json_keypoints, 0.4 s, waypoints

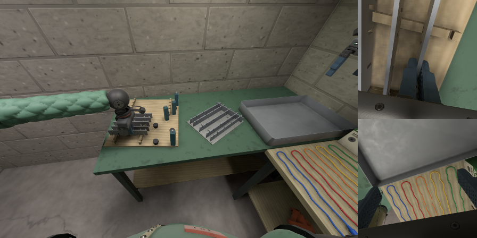R 624 -714 350, 0 0 -100, 0 -100 0, 110. L 579 238 60, 0 0 -100, -100 3 0, 5. Base. Head -2 43. Camera 142 -5 565, 72 -2 -69, -3 -100 0
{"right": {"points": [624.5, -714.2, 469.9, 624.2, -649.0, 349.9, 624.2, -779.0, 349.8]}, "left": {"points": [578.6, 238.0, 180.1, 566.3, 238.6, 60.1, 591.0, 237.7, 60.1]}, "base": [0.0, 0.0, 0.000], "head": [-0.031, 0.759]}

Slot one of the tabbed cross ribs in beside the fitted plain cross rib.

{"right": {"points": [623.9, -714.3, 470.1, 623.6, -649.3, 350.1, 623.6, -779.3, 350.1]}, "left": {"points": [583.1, 220.6, 253.8, 573.2, 221.5, 133.8, 593.1, 219.8, 133.8]}}
